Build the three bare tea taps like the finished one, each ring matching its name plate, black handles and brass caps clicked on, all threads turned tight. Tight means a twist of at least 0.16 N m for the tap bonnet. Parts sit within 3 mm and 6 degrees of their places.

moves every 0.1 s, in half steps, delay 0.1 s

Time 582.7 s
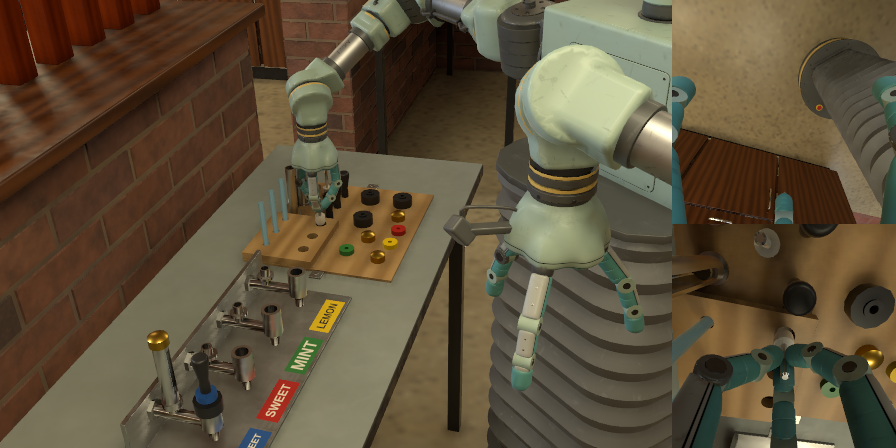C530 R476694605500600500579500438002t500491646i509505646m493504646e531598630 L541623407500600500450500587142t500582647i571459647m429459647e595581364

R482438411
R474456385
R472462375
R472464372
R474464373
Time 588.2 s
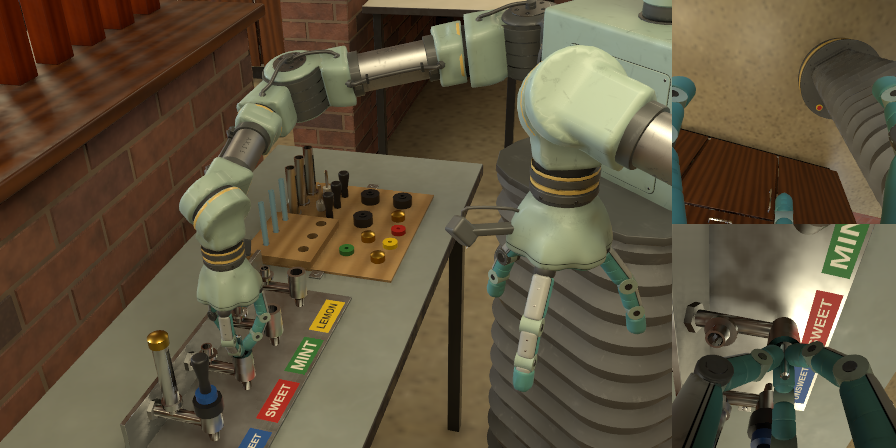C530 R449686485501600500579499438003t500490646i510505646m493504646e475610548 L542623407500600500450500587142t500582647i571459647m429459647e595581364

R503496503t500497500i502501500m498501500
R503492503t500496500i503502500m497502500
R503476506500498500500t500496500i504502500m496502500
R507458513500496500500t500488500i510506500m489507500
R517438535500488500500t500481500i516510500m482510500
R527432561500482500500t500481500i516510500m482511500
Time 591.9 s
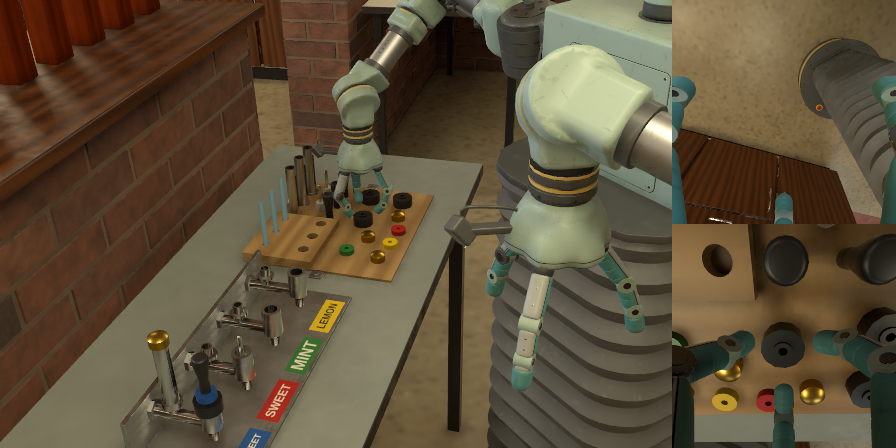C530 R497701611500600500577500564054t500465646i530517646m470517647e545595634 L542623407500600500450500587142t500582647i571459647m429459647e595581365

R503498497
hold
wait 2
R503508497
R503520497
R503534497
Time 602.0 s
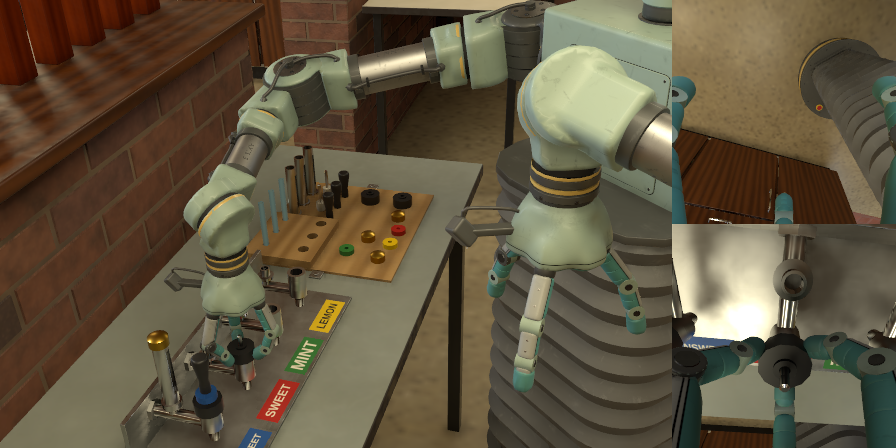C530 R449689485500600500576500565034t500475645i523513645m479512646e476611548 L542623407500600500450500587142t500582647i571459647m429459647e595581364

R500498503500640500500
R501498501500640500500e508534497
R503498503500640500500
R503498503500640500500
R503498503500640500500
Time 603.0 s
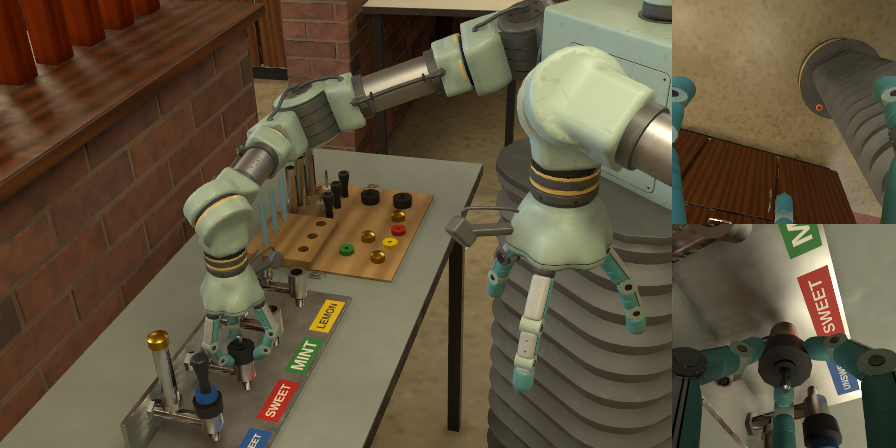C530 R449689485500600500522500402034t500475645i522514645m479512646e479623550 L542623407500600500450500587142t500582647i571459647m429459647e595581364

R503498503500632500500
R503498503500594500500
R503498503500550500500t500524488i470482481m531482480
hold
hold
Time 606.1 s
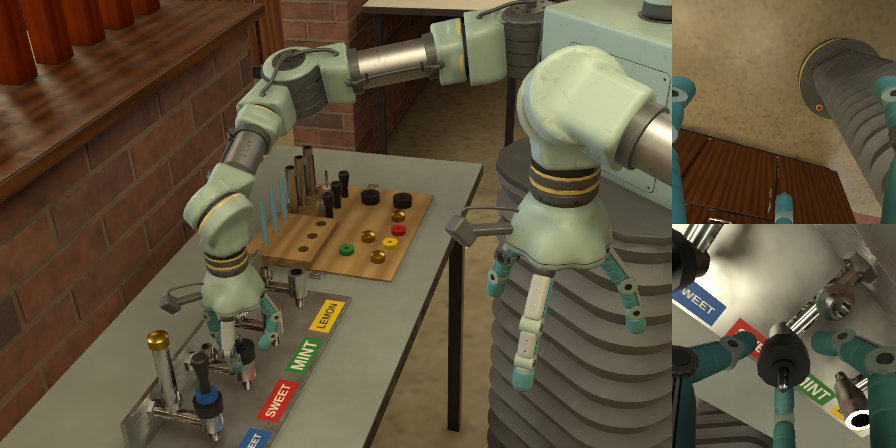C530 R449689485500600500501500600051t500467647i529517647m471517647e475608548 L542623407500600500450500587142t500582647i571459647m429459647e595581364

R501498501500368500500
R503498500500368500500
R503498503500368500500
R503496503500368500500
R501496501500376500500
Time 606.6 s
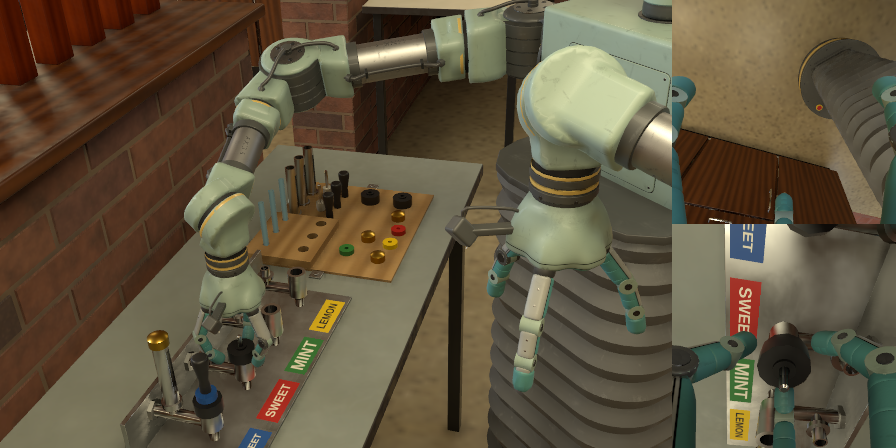C530 R449689485500600500418500558051t500467647i529517647m471517647e475605546 L542623407500600500450500587142t500582647i571459647m429459647e595581364

R501496501500412500500
R501498501500454500500
hold
hold
R504498501500500500500
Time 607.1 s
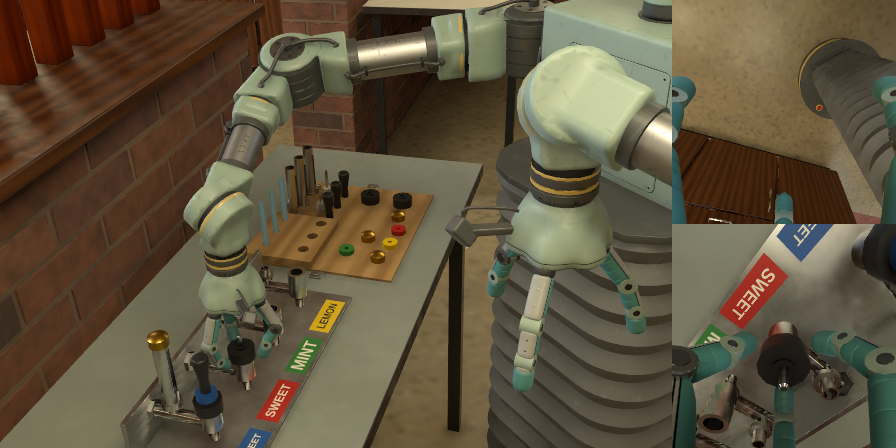C530 R449689485500600500401500513051t500467647i529517647m471517647e475602546 L542623407500600500450500587142t500582647i571459647m429459647e595581364

Rt500504500i496497500m503498500
R504498501500502500500t500505500i495497500m504497500
R501498501500506500500t500505500i495497500m504497500
R501498501500508500500t500505500i495497500m504497500
R501498501500516500500t500505500i495497500m504498500
R503498503500550500500t500505500i499500500m504498500
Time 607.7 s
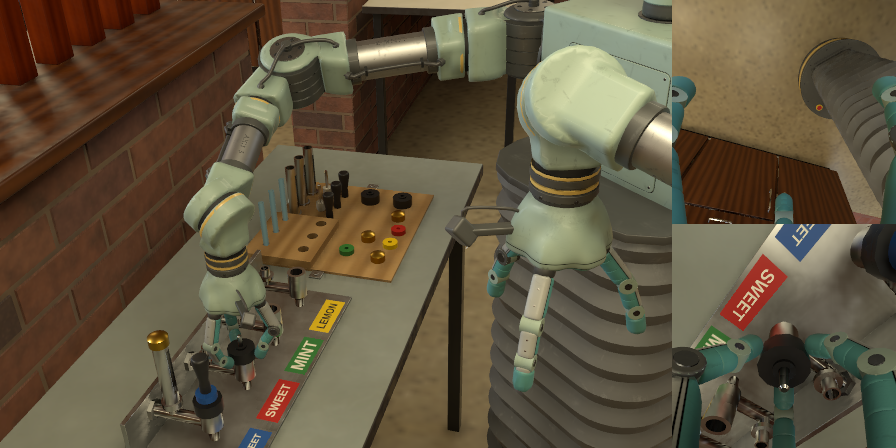C530 R449689485500600500401500516040t500473647i524513647m475514647e475603546 L542623407500600500450500587142t500582647i571459647m429459647e595581364

R503498503500588500500t500499500i499500499m502499500
R503500503500618500500t500510496i485492494m512493495
R501500501500628500500t500520491i473485485m523486487
R501500501500632500500t500520491m523486487e503528500
R503498503500632500500
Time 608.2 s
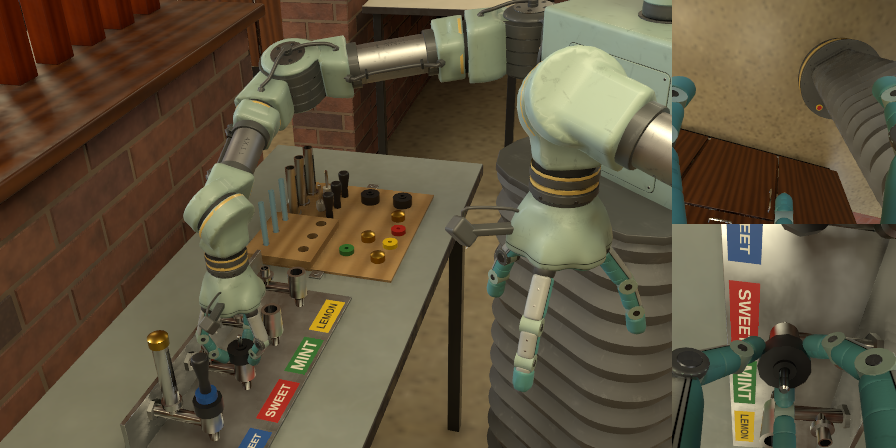C530 R449689485500600500434500575035t500475646i522512647m478513646e475605546 L542623407500600500450500587142t500582647i571459647m429459647e595581364

R503498503500632500500
R503498503500632500500t500520491i474485485m523486487
R503498503500632500500
R503498503500632500500t500519491i475486486m522487488
R503498503500632500500t500521490i472485484m525485486
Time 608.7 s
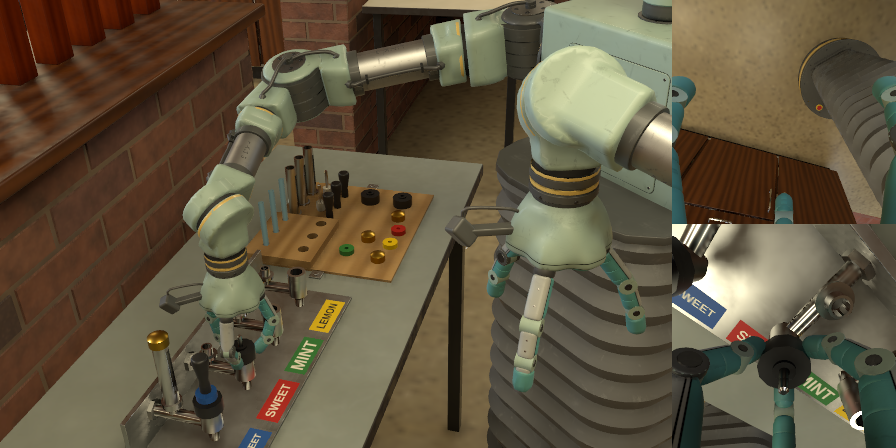C530 R449690485500600500524500597035t500475646i522512646m478513646e475609548 L542623407500600500450500587142t500582647i571459647m429459647e595581364

R503498503500632500500t500520491i473485485m523486487
R503498503501632501500i474486485
R504498501500632500500t500519492i476486487m522487488
R504498501500632500500t500521490i473484484m525486486
R504498501500632500500t500524488i470483481m528484483
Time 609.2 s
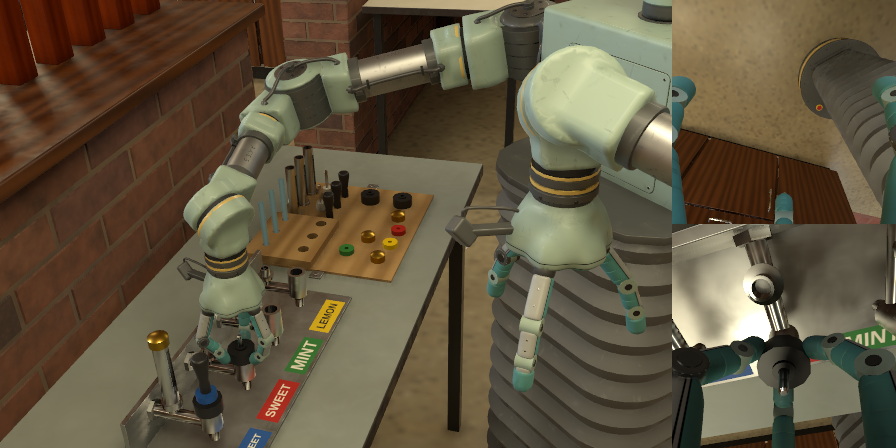C530 R449690485500600500594500535035t500475646i522512646m478512646e476614549 L542623407500600500450500587142t500582647i571459647m429459647e595581364

R503498503500632500500t500526486i467481478m531482480
R504498501500632500500i468481479
R504498501500632500500
R503498500500632500500
R503498500500632500500
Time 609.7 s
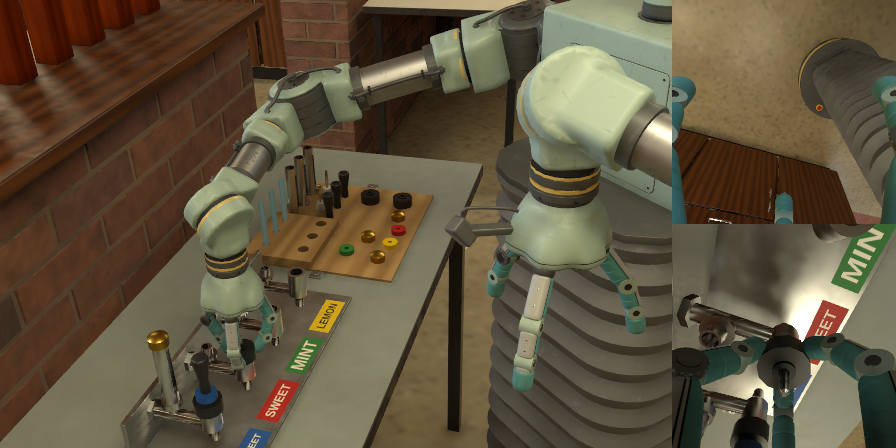C530 R449690485500600500582500442034t500475646i521512646m478512646e477618550 L542623407500600500450500587142t500582647i571459647m429459647e595581364

R503498500500630500500
R503498500500630500500t500523489i471482482m528484483
R501498501500632500500t500521490i473484484m526486485
R501498501500632500500t500518492i476486487m523487488
R501498501500626500500
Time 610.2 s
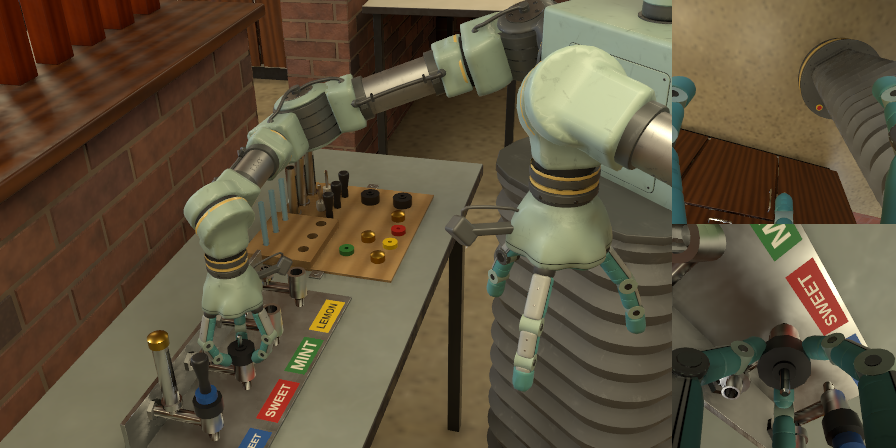C530 R449690485500600500499500400034t500475646i522512646m478513646e479624549 L542623407500600500450500587142t500582647i571459647m429459647e595581364

R501498501500588500500
R501498501500548500500m522487488
hold
hold
hold
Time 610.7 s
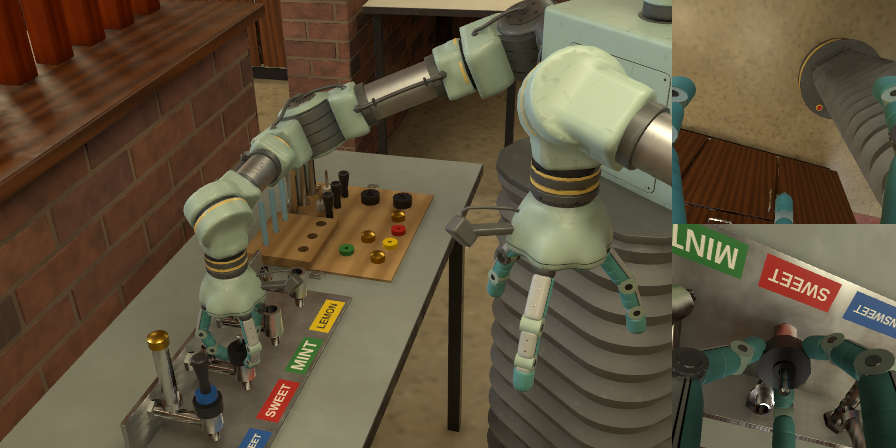C530 R449690485500600500452500412035t500475646i522512646m478513646e480627549 L542623407500600500450500587142t500582647i571459647m429459647e595581364

R501496501500496500500t500514494i482489491m517490492
R501496501500492500500t500505499i493496498m506497498
R503496503500490500500t500499500i501500500m499500500
R503496503499484501500t500498500i502501500m499501500
R503496503499450501500t500497500i503501500m498502500
R501496501500410500500t500496500i503501500m497502500
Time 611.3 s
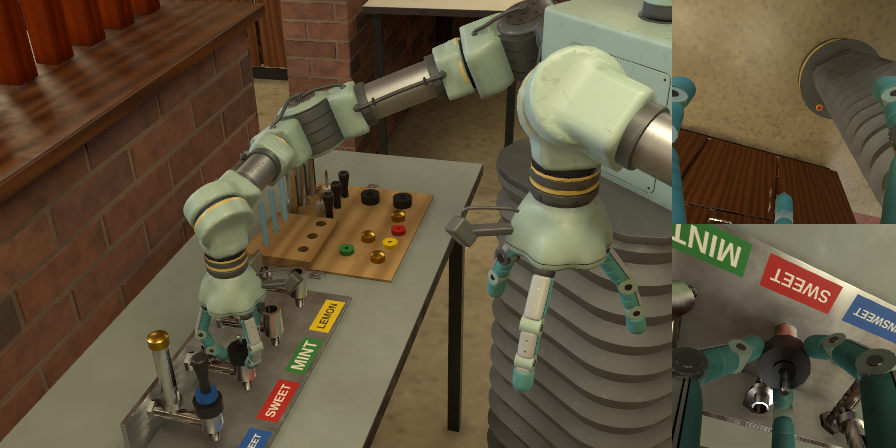C530 R449690485500600500457500410039t500473647i523514647m475513646e480627549 L542623407500600500450500587142t500582647i571459647m429459647e595581364

R501496501500380500500t500495500i506503500m495504500
R501496501500368500500t500496500i504503500m497503500
R501496501500366500500m498502500
R503498500500366500500
R501496501500366500500t500499500
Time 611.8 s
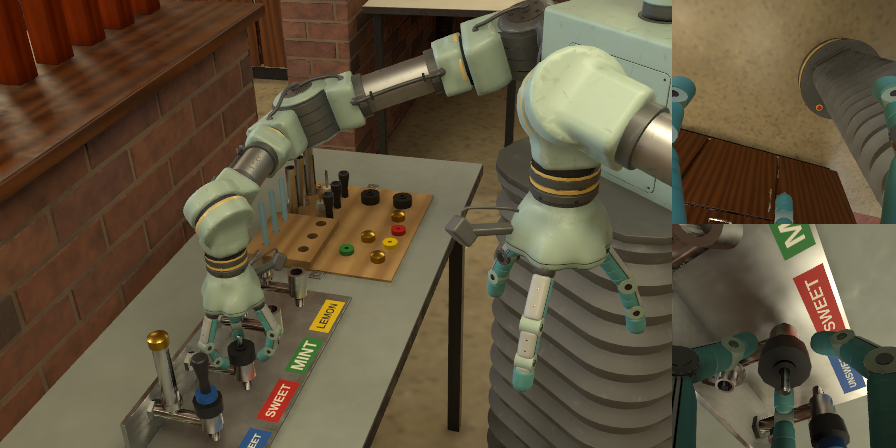C530 R449690485500600500534500406050t500467647i529517647m471517646e478622550 L542623407500600500450500587142t500582647i571459647m429459647e595581364

R501498501500366500500
R501496501500364500500
R503498500500364500500
R504496501500364500500
R503496503499366501500
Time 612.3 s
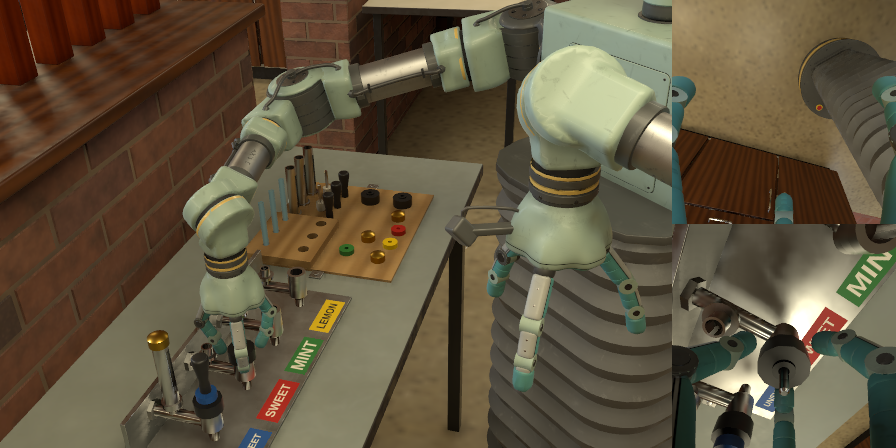C530 R449690485500600500597500477051t500467647i529517647m471517646e477616549 L542623407500600500450500587142t500582647i571459647m429459647e595581364

R503496503500366500500
R501498501500366500500
R503498500500366500500
R501498501500366500500
R501496501500366500500
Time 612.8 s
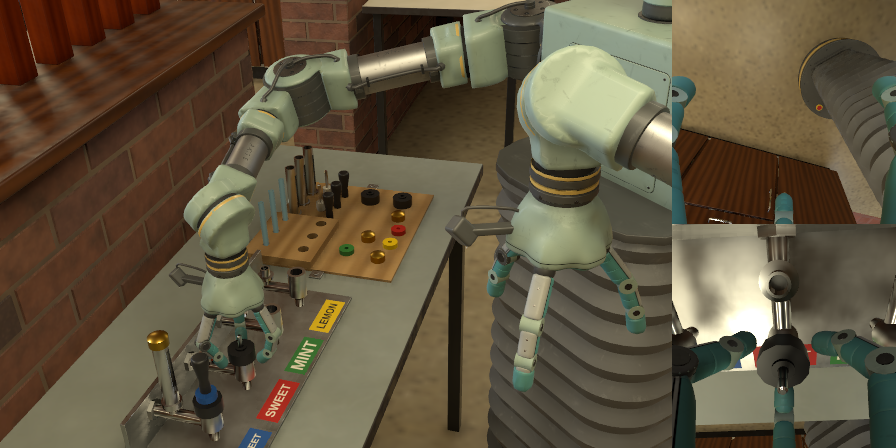C530 R449690485500600500573500569051t500466647i529517647m471517646e476611548 L542623407500600500450500587142t500582647i571459647m429459647e595581364

R501496501500364500500
R501496501500364500500
R503496503500364500500
R503498503500366500500
R503498503500366500500
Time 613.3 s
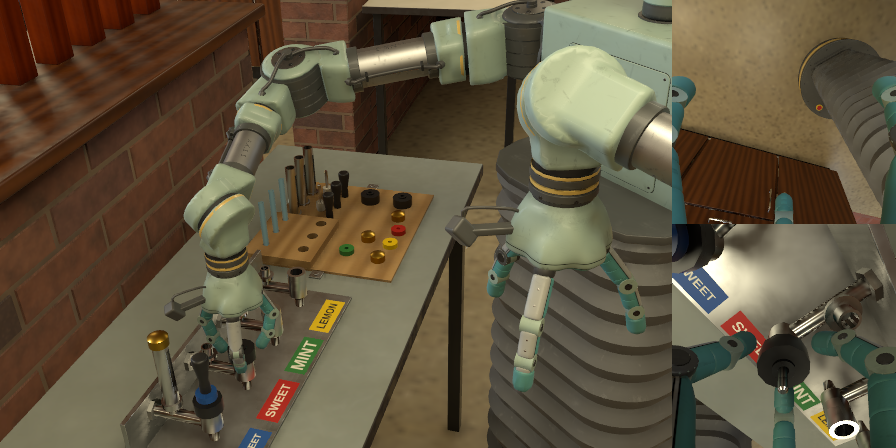C530 R449689485500600500482500598051t500466647i529517647m471517646e475607547 L542623407500600500450500587142t500582647i571459647m429459647e595581364

R503498500500366500500
R501496501500366500500
R503496500500366500500
R501496501500372500500
R503498503500408500500
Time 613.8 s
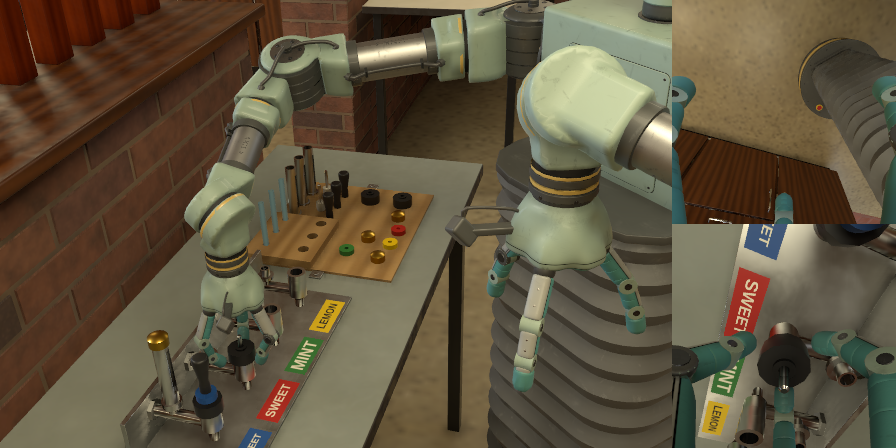C530 R449689485500600500408500540051t500466647i529517647m471517646e475603546 L542623407500600500450500587142t500582647i571459647m429459647e595581364

R501496501
R501498501500484500500
hold
hold
hold
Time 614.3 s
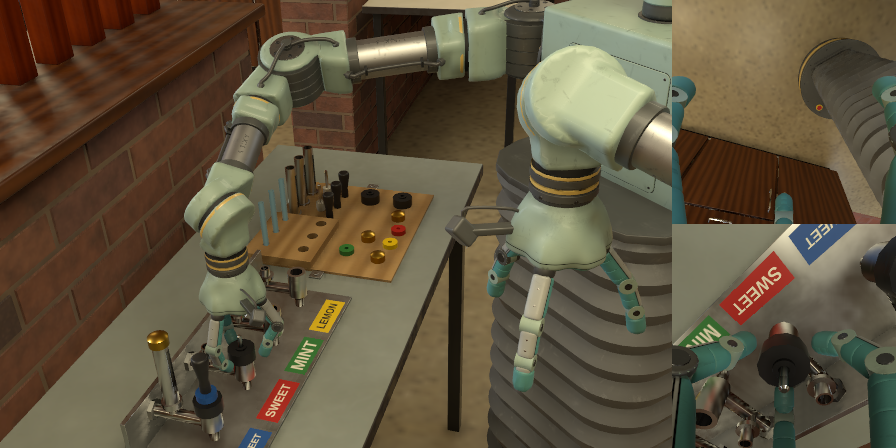C530 R449689485500600500400500500051t500466647i529517647m471517646e475602545 L542623407500600500450500587142t500582647i571459647m429459647e595581364

R504498501500504500500t500504500i496497499m503498500
R504498501500508500500t500505500i495497499m504498500
R504498501500510500500t500505500i495497500m504498500
R501498501500516500500t500505500i496498500m504498500
R501498501500550500500t500505500i496498500m504498500
R501498501500590500500t500505500i500499500m504497500e501524499
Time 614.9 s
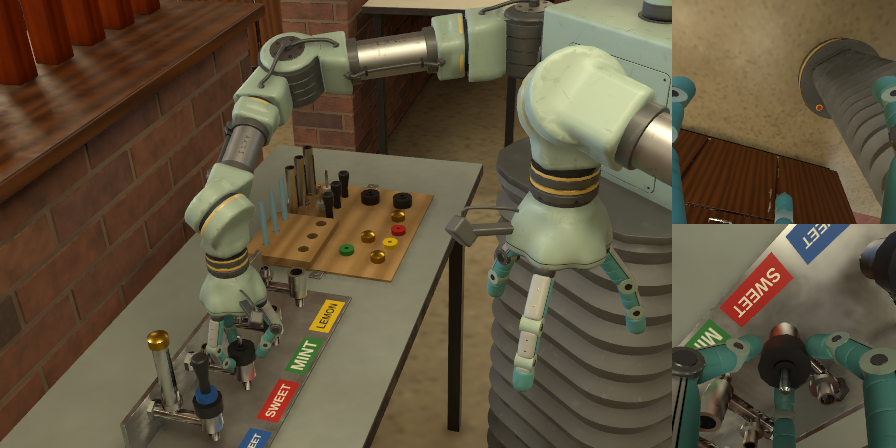C530 R449690485500600500400500505041t500472647i524514647m475515646e475602545 L542623407500600500450500587142t500582647i571459647m429459647e595581364

R503498503500620500500t500504498i494497498m505497498
R503500503500632500500t500514494i481490491m518489491
R501500501500634500500t500519491i474486486m523485487
R501498501500636500500i475487487m522486488
R503498503500636500500
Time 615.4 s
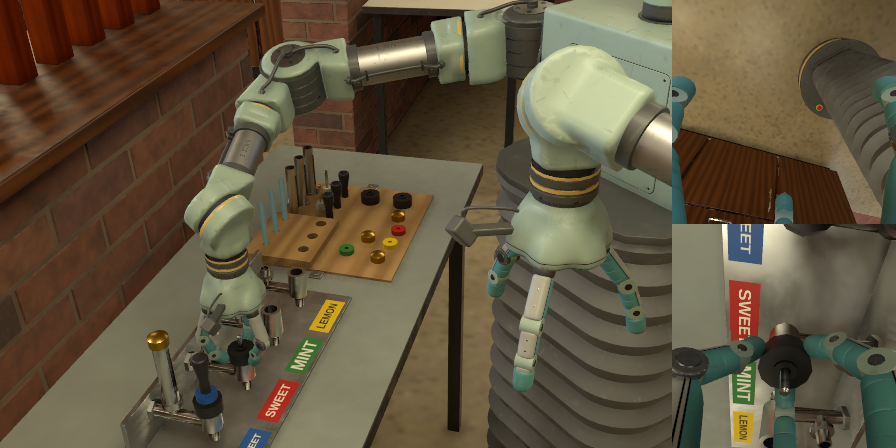C530 R449690485500600500433500575036t500475646i523513646m478514646e475606547 L542623407500600500450500587142t500582647i571459647m429459647e595581364

R503496503500636500500i477487488
R503496503500634500500
R503498503500634500500t500520490i474485485m525486486
R503498503500634500500t500523489i471484483m528484484
R503498503500636500500t500525487i468483480m530483481
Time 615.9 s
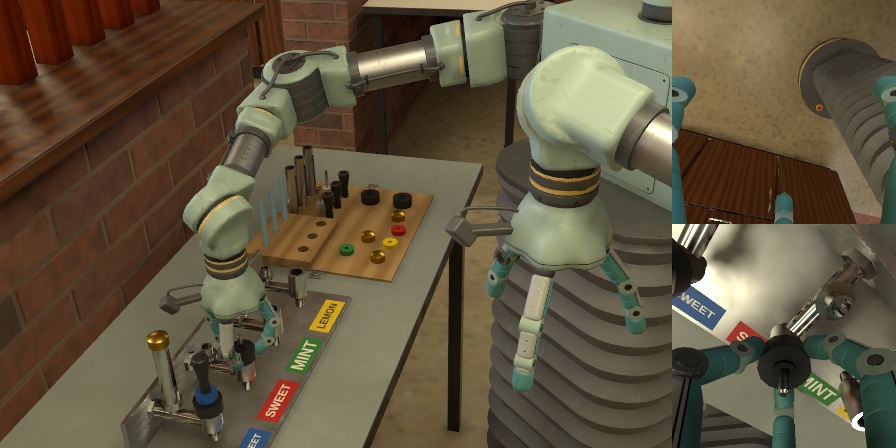C530 R449690485500600500526500597035t500475646i523513646m478513646e475610548 L542623407500600500450500587142t500582647i571459647m429459647e595581364

R503496503500636500500t500520491i475486486m524486487
R503498503501636501500i474486486
R503498503501636501500t500523489i472484483m528484484
R504498501500634500500t500525487i469482480m530483480
R504498501500634500500
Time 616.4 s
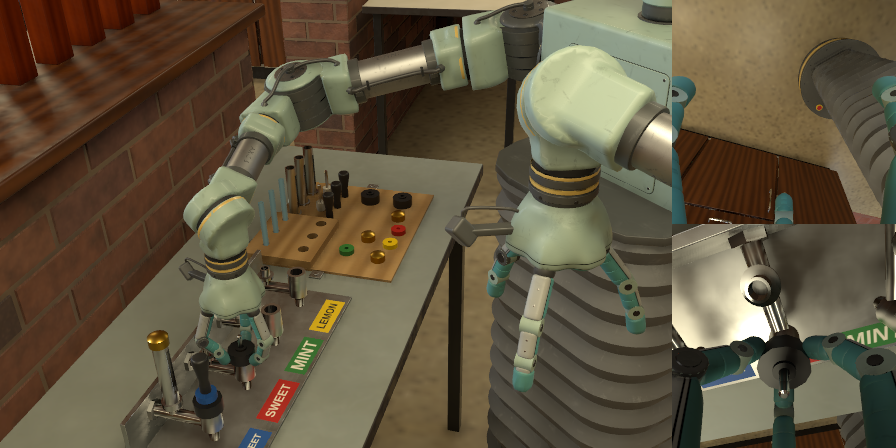C530 R449690485500600500595500531035t500475646i522513646m478513646e476614549 L542623407500600500450500587142t500582647i571459647m429459647e595581364

R504498501500634500500
R504496501500636500500i469483480m530483481
R504496501500636500500
R504498501500636500500t500523489i472484483m528485484
R504498501500634500500t500524488i471483481m529484482
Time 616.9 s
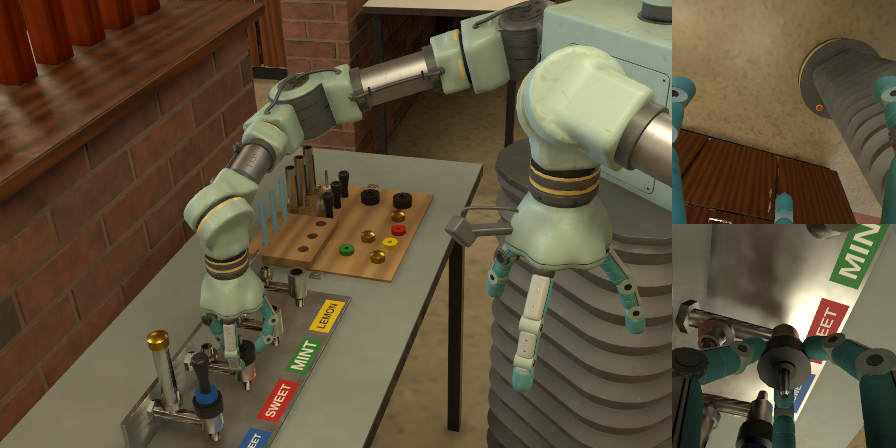C530 R449690485500600500578500437035t500475646i522513646m478513646e477619549 L542623407500600500450500587142t500582647i571459647m429459647e595581364

R504496501500634500500t500525487i469482480m531483480
R504498501500634500500
R503498500500636500500
R503498500500628500500
R503496500500592500500
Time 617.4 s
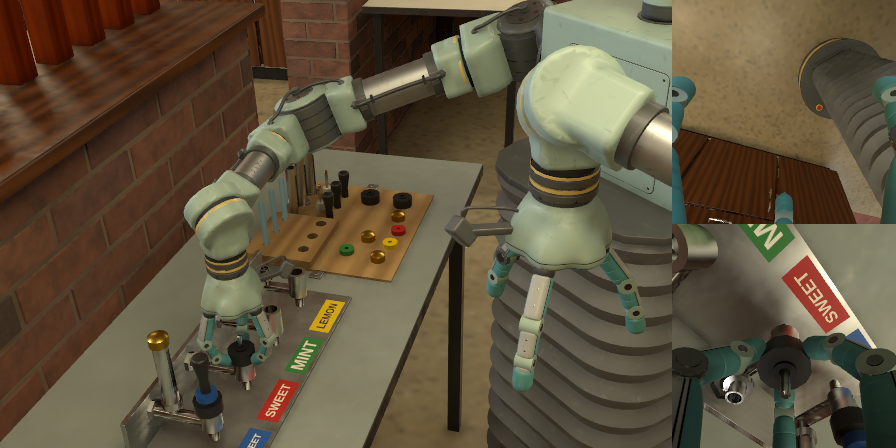C530 R449690485500600500491500400035t500475646i522513646m478513646e479625549 L542623407500600500450500587142t500582647i571459647m429459647e595581364

Rt500522490i472484483m528484484
Rt500520491i475485486m525486486
Rt500519492i476486487m523487487
Rt500517492i477487488m522488488
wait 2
R501496501500498500500t500509497i488493495m512494495
R501496501500494500500t500501500i499500500m501500500
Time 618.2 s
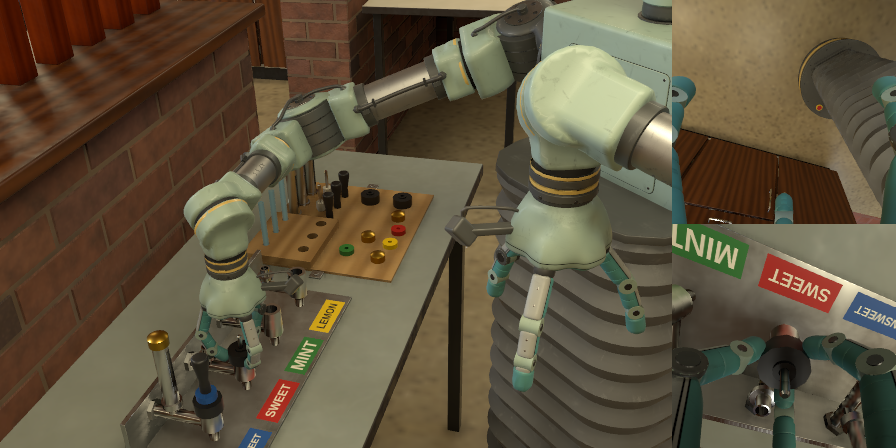C530 R449690485500600500452500412035t500475646i522513646m478513646e480628549 L542623407500600500450500587142t500582647i571459647m429459647e595581364

R503496503499492501500t500499500i501501500m499501500
R503496503499484501500t500498500i502501500m498501500
R501496501500448500500t500497500i503501500m498502500
R501496501500406500500t500495500i505502500m496503500
R501496501500376500500t500495500
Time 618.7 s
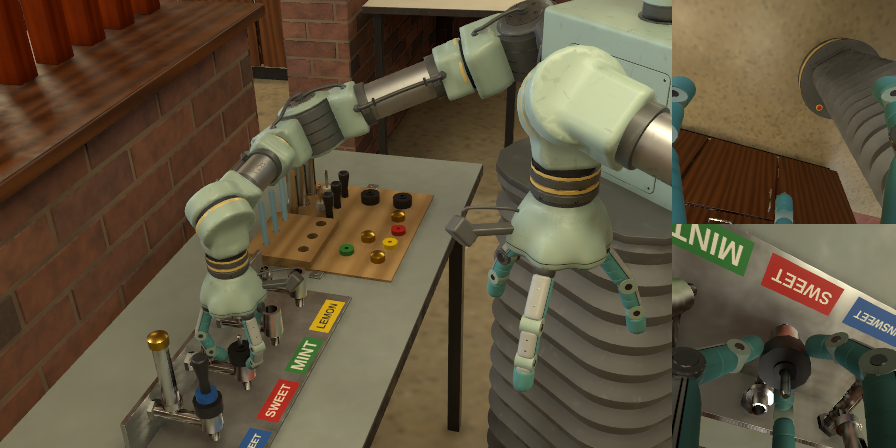C530 R449690485500600500462500407041t500472646i524514646m475514646e480627549 L542623407500600500450500587142t500582647i571459647m429459647e595581364

R501498501500364500500
R501496501500360500500t500498500
R501498501500360500500
R503496503500360500500
R503496503500360500500
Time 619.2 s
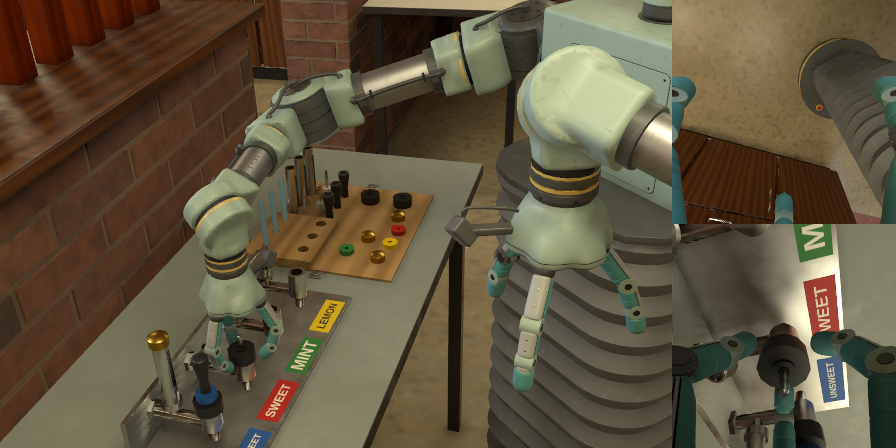C530 R449690485500600500555500416050t500467646i529516646m471517646e478621549 L542623407500600500450500587142t500582647i571459647m429459647e595581364

R501496501500360500500
R501496501499360501500
R503498500500360500500
R503498500500360500500
R503496500500360500500
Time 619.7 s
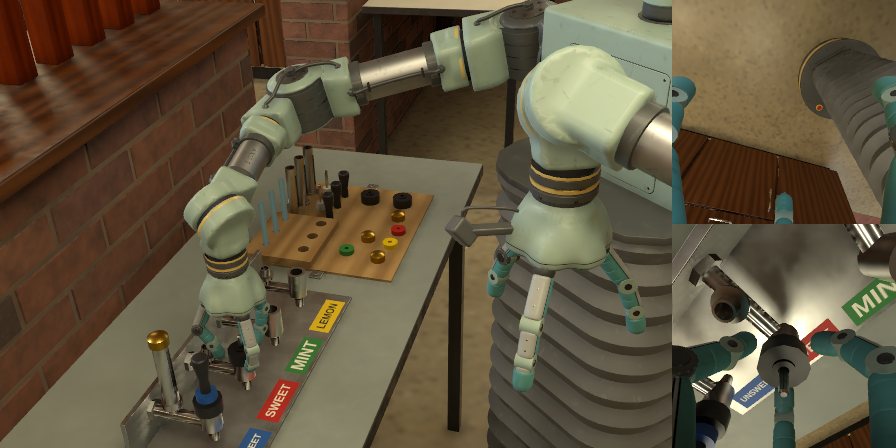C530 R449690485500600500600500504050t500467646i529516646m471517646e476615549 L542623407500600500450500587142t500582647i571459647m429459647e595581364

R501496501500360500500
R503496503500360500500
R503498503500360500500
R501498501500360500500
R501498501500360500500
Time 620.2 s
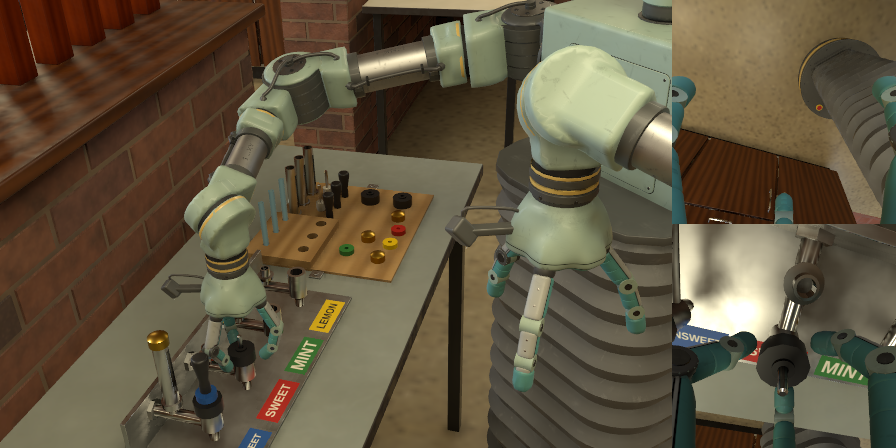C530 R449690485500600500548500588050t500467646i529516646m471517646e475610548 L542623407500600500450500587142t500582647i571459647m429459647e595581364

R501496501500360500500
R501496501500360500500
R504496501500360500500
R501496501500360500500
R503498503500360500500
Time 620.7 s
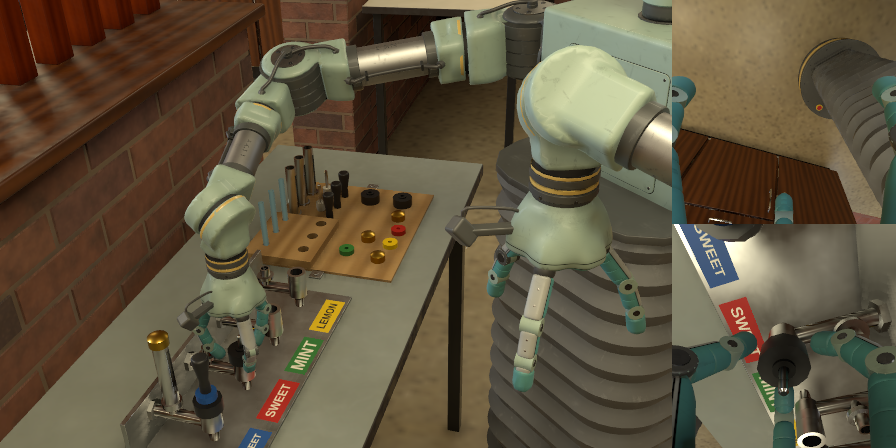C530 R449690485500600500450500586050t500467646i529516646m471517646e475606547 L542623407500600500450500587142t500582647i571459647m429459647e595581364

R501496501500360500500
R501496501500360500500
R503498500501368499500
R501498501500406500500
R503498500500450500500
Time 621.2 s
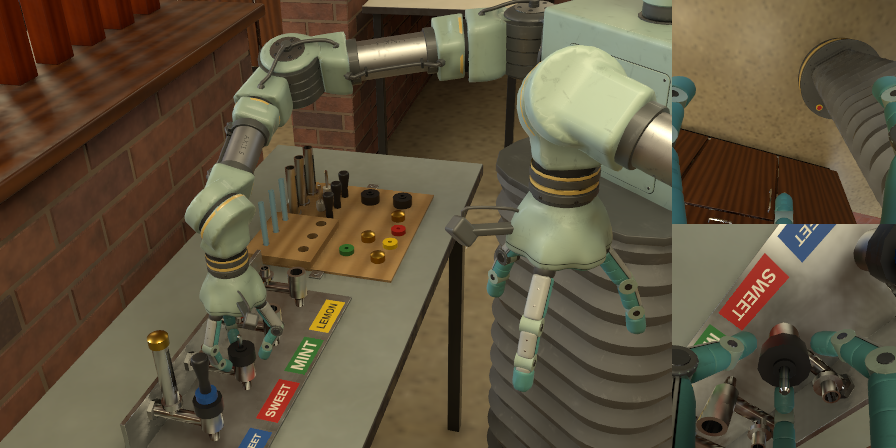C530 R449690485500600500400500502050t500467646i529516646m471517646e475602545 L542623407500600500450500587142t500582647i571459647m429459647e595581364

hold
R503496503
hold
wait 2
R501498501500504500500t500504500i496498500m504498500
R501500501500506500500
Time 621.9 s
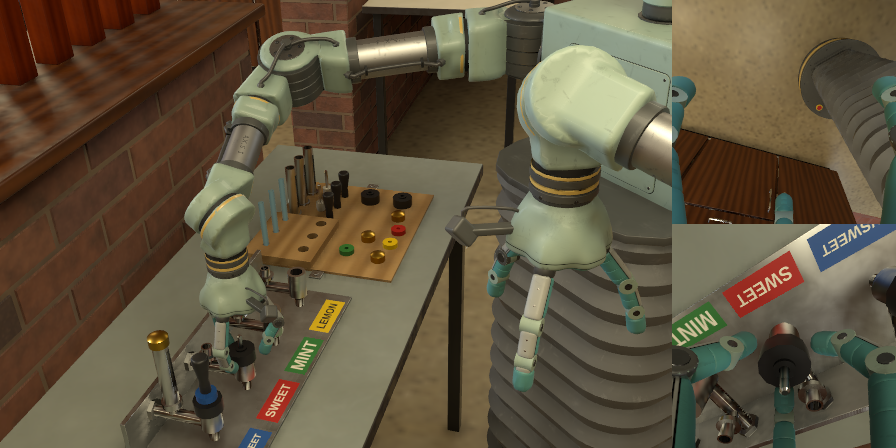C530 R449690485500600500402500481050t500467646i529516646m471517646e475602545 L542623407500600500450500587142t500582647i571459647m429459647e595581364

R503500503500508500500t500504500i496498500
R504500501500516500500t500504500i496498500m504498500
R504498501500550500500t500504500i496498500m503498500
R501498501500588500500t500504500i496498500m503498500
R501498501500618500500t500504500i500501500m499500500
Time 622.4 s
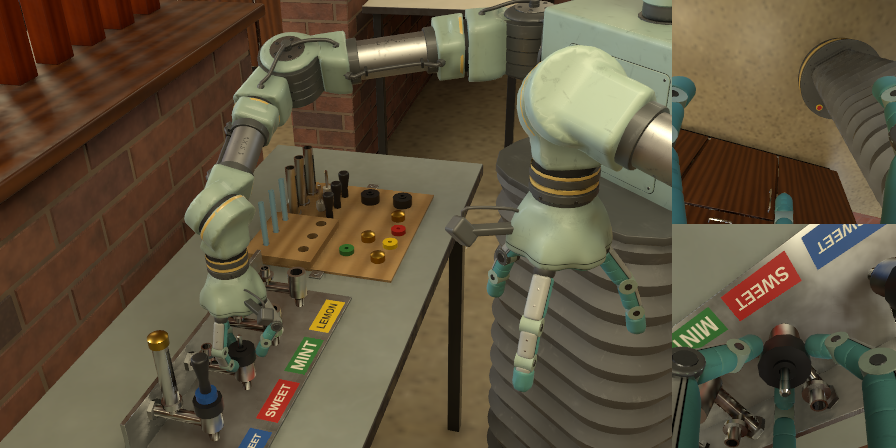C530 R449690485500600500400500492039t500473646i524514647m476515646e475602545 L542623407500600500450500587142t500582647i571459647m429459647e595581364

R501498501500630500500t500505498i492496497m506495497
R503498503500632500500t500515494i480489490m519488491
R500498503500632500500t500523488i469483481m530482482e503526503
R503498503500632500500t500525487i467482479m531481480
R503498503500634500500t500519491i473487486m524485487
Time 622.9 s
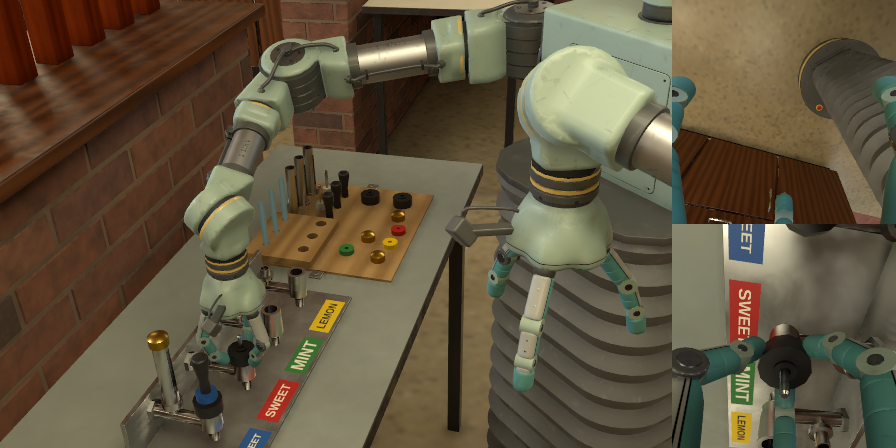C530 R449690485500600500432500573035t500475646i523512646m478513646e475605546 L542623407500600500450500587142t500582647i571459647m429459647e595581364

R503496503500634500500t500517493i476488488m521487489
R503496503500634500500t500518492i475487487m523486488
R503498503501632501500t500521490i472486484m526484485
R503498503501632501500t500524488i469484481m529483482
R503498503500632500500t500525487i468484480m530482481
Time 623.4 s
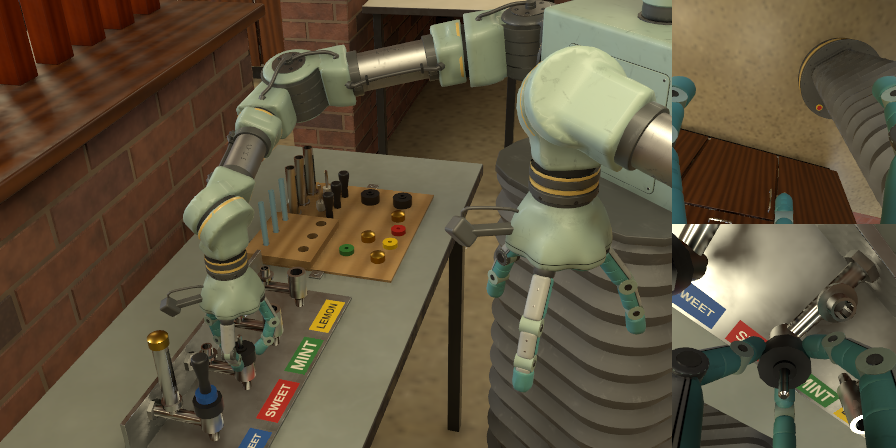C530 R449690485500600500523500597035t500475646i523512646m478513646e475610548 L542623407500600500450500587142t500582647i571459647m429459647e595581364

R503496503500632500500
R503496503500634500500t500522489i471485483m527484484
R503496503500634500500t500525487i468484480m530482481
R504498501500634500500
R504498501500632500500
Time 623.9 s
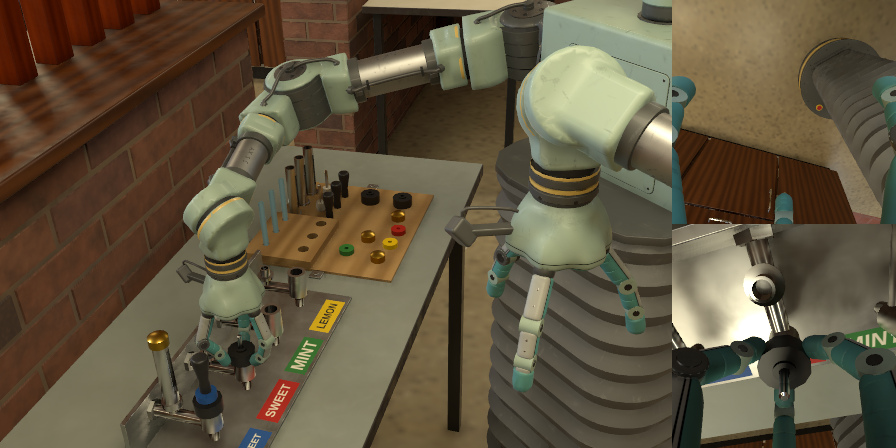C530 R449690485500600500593500536034t500475646i522512646m478513646e476614549 L542623407500600500450500587142t500582647i571459647m429459647e595581364

R504496501500632500500
R504496501500632500500
R504496501500632500500
R504498501500632500500
R504498501500632500500
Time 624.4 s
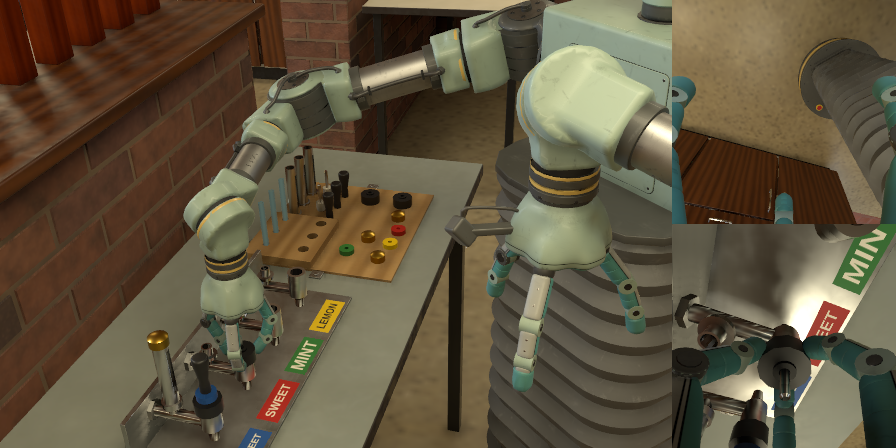C530 R449691485500600500582500443034t500476646i522512646m478513646e477619550 L542623407500600500450500587142t500582647i571459647m429459647e595581364

R504498501500634500500
R504496501500634500500
R506496500500628500500i464490479m525475481
R503496500500592500500i463496481m522470481
Ri462502481m518465481
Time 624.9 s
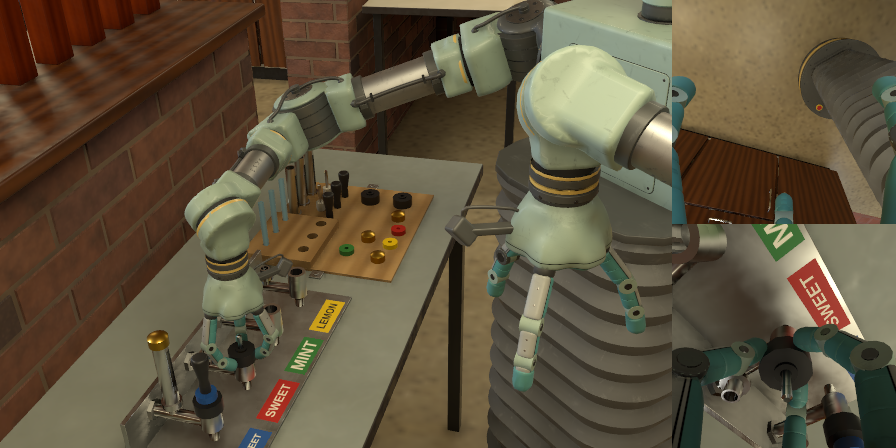C530 R449691486500600500501500400035t500477645i526501645m486524644e479624550 L542623407500600500450500587142t500582647i571459647m429459647e595581364

Ri464507483m517462481
Ri464510484m515459481
Rt501523488i464511484m515458480
Rt501518492i470503487m518467483
Rt500506497i492499497m507490496
R497492500t500499500i501500500m499500500
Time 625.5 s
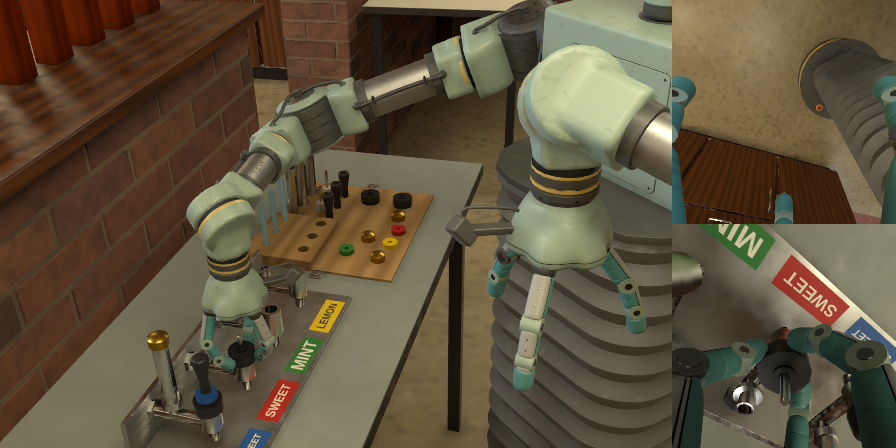C530 R450691486500600500480500402034t500477645i523498644m487525644e479626550 L542623407500600500450500587142t500582647i571459647m429459647e595581364

R499490499t500498500i501502500m498501500
R500488500t500497500i501504500m496501501
R500478500t500497500i502504500m495501500
R501468501t500491500i508512501m489498501
R501452501t500489501i509514502m488496502
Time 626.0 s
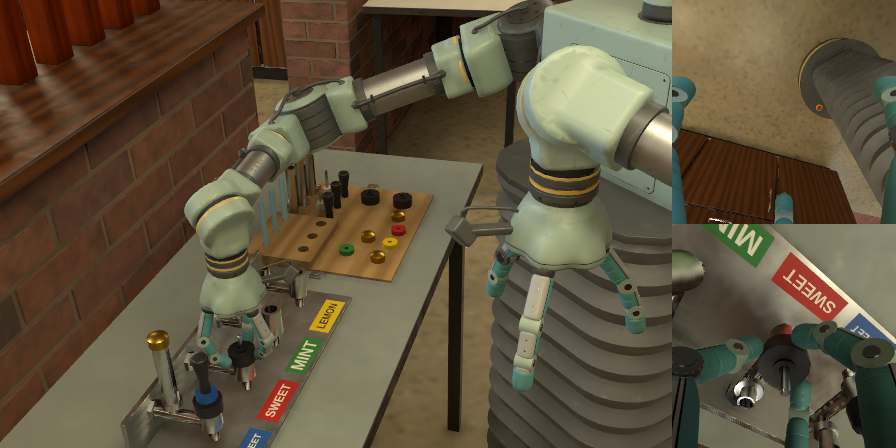C530 R449689485500600500479500402042t500472645i528500644m484527644e479625550 L542623407500600500450500587142t500582647i571459647m429459647e595581364

R501444501t500493501i505516502m490495502
R501446501t500498501i500510501m493494501
R501456501i497505501
R504472501m497497500
hold
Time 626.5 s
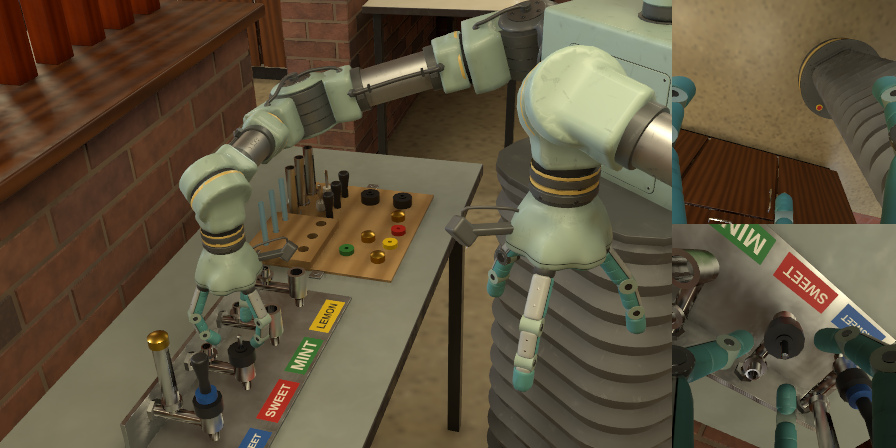C530 R449679485500600500479500402055t500464647i532517646m471519646e477619550 L542623407500600500450500587142t500582647i571459647m429459647e595581364

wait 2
Ri500501500m499500500
Rt500493502i506504502m494503502
Rt500478504i519511504m481511504
Rt500466503i532519502m468518503
Rt500462498i534520498m466519498
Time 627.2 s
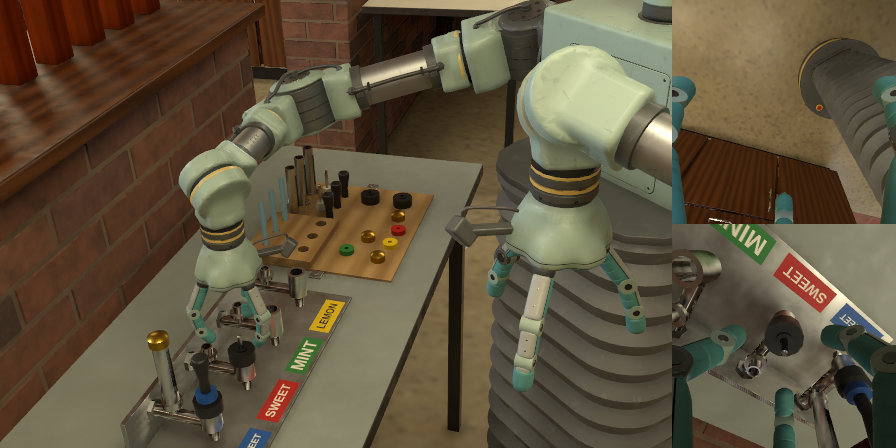C530 R449678485500600500479500402080t500451650i541524650m459524650e477618550 L542623407500600500450500587142t500582647i571459647m429459647e595581364

Ri524514496m475514496
Rt500486496
Rm495503498
hold
hold
